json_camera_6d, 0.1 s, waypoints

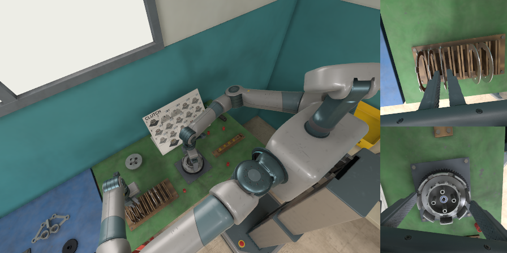R 12 202 1066, 8 61 79, 33 73 -60, 122. L -283 396 905, 7 60 80, 82 -49 30, 16. Base. Camera 1065, -8 -60 -80
{"right": {"position": [0.012, 0.202, 1.066], "rotation": [0.939, -0.313, 0.142, 0.333, 0.730, -0.596], "gripper": 0.122}, "left": {"position": [-0.283, 0.396, 0.905], "rotation": [-0.572, -0.628, 0.527, 0.817, -0.494, 0.298], "gripper": 0.016}, "base": [0.000, 0.000, 0.000]}

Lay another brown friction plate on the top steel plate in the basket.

{"right": {"position": [0.012, 0.201, 1.065], "rotation": [0.937, -0.316, 0.147, 0.339, 0.729, -0.594], "gripper": 0.122}, "left": {"position": [-0.283, 0.396, 0.905], "rotation": [-0.570, -0.628, 0.529, 0.818, -0.497, 0.292], "gripper": 0.000}, "base": [0.001, 0.000, -0.001]}
